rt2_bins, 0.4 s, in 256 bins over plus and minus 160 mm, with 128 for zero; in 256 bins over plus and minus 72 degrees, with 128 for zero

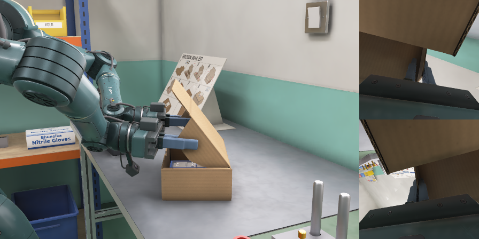R 556 -31 126, 99 -7 -8, 7 100 4, 2. L 558 171 127, 100 3 -6, -3 100 -3, 16. Base. Camera 555 -816 358, -3 97 -22, 100 3 -1

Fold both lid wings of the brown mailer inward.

0 128 128 128 128 128 128 255 113 130 130 130 129 128 203 128 128 128
